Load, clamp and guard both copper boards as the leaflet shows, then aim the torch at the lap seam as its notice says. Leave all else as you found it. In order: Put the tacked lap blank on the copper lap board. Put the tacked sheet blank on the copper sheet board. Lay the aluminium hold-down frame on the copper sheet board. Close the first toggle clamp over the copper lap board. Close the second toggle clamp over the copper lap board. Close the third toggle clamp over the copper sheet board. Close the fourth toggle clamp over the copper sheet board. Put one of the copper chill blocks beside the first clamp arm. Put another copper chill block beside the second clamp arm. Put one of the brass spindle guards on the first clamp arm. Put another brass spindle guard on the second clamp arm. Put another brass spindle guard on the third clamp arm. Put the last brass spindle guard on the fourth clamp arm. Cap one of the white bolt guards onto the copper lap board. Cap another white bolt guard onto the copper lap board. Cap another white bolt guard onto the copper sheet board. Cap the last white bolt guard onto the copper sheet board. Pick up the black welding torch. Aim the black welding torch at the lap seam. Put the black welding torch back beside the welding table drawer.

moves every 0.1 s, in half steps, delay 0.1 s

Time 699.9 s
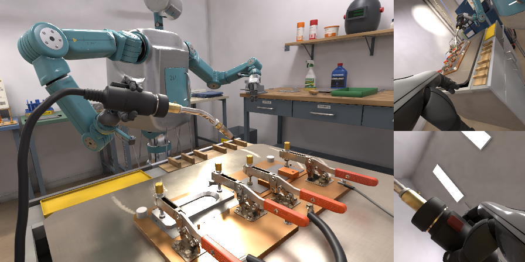C514 R464509396563486423515405529041t515516624i522573625m504573624e401475419 L572538570497598483516518597096t515512623i521394624m504394625e527513643

R556414533457508478500t501526494e520514495
R556422539457508482500e529512487
R556428545455508484500e537504484
R554436549453508486500
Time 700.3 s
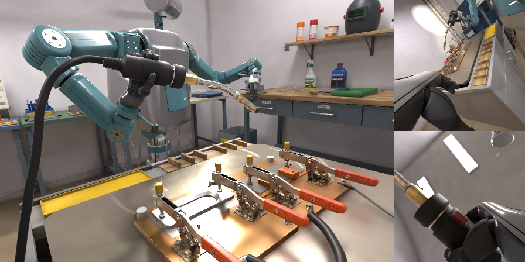C514 R475491403553454429504417556037t516520623i521572624m504572624e405477418 L572538570497598483516518597096t515512623i521394624m504394625e527513643

R552440553453508486500
R549446554455508488500
R542454548462508492500t499522495i499493499m501494499
R530468538470506495500t499520495i499490498m501489498
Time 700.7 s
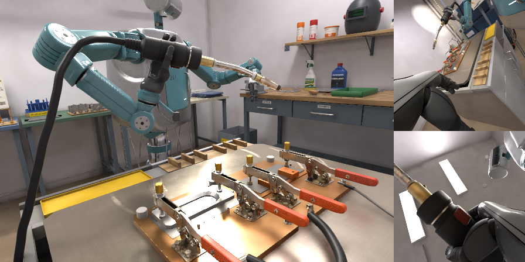C514 R486478415542427446501441581028t516527622i521570624m504570623e413477414 L572538570497598483516517597096t515512623i521394624m504394625e527513643

R517478519
R508488506494500500500
hold
Ri500494499m500494499
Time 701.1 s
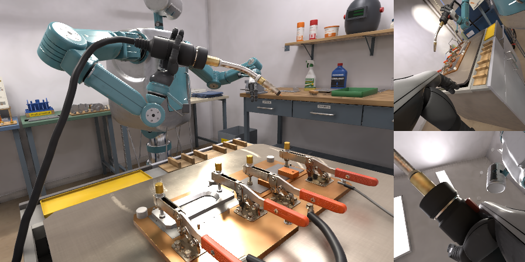C514 R490474420538419456502453588024t516528622i521567623m505566623e416477413 L572538570497598483516517597096t515512623i521394624m504394625e527513643

hold
R502492500502500502500
hold
R500492500
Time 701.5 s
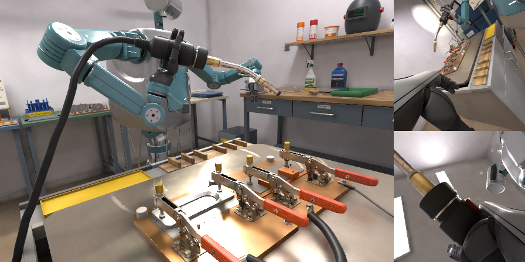C514 R490474420539419456502453588024t516528622i521567623m504567623e416477413 L572538570497598483516517597096t515512623i521394624m504394625e527513643

hold
hold
hold
hold
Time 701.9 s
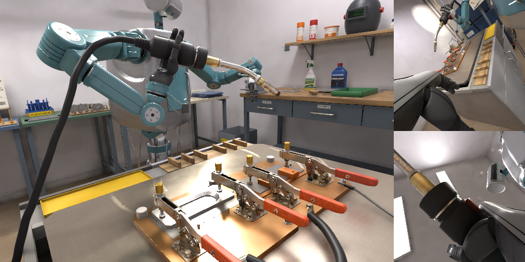C514 R490474420539419456502453588024t516528622i521567623m504567623e415477413 L572538570497598483516517597096t515512623i521394624m504394625e527513643

hold
hold
hold
R487506515496506508500
R472518531491512516500
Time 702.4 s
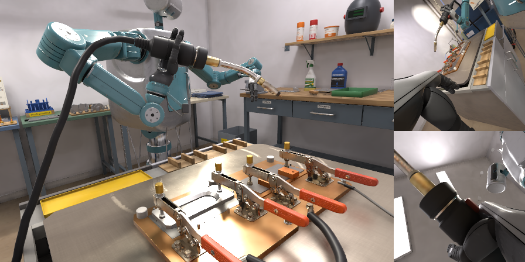C514 R490474420539419456502453588024t516528622i521567623m504567623e415477413 L572538570497598483516517597096t515512623i521394624m504394625e527513643

R466528538489514519500
R472532541487516521500
R484538539485518521500e484494505
R496544538485518523500e498498500
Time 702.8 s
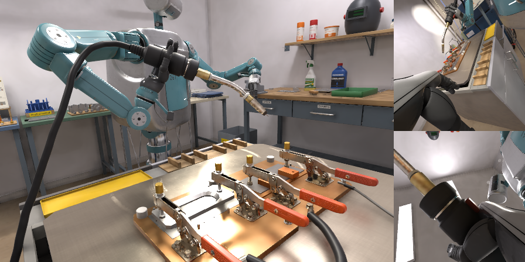C514 R484481428545422457517461590024t516528622i521567623m504567623e407477416 L572538570497598483516518597096t515512623i521394624m504394625e527513643

R508546534487516523500
R517546529487516521500
R521540523489514519500
R521532517491512516500
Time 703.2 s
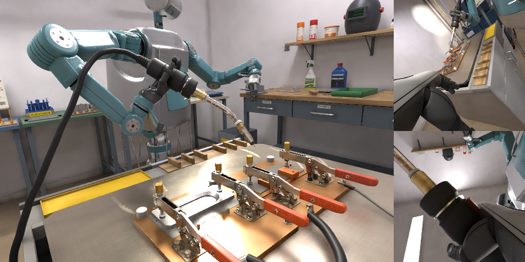C514 R484491434551425459532472591024t516528622i521567623m504567623e409477416 L572538570497598483516518597096t515512623i521394624m504394625e527513643

R514516511494506510500
Rt497519496m500493499
R502494500
R502494500500502502500
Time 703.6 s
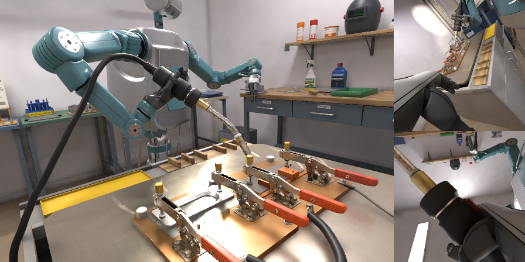C514 R488498437555427460540480590024t517528622i521567623m504567623e413479415 L572538570497598483516517597096t515512623i521394624m504394625e527513643

hold
hold
hold
hold
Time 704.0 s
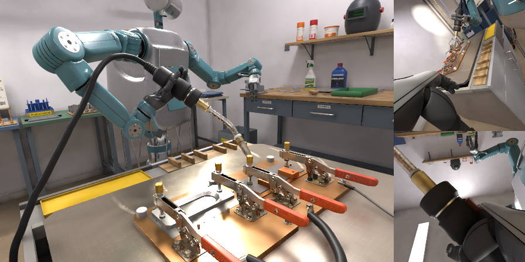C514 R488498437555427459540480589024t517527622i521567623m504567623e413479415 L572538570497598483516517597096t515512623i521394624m504394625e527513643

hold
hold
R506498494
R511504488
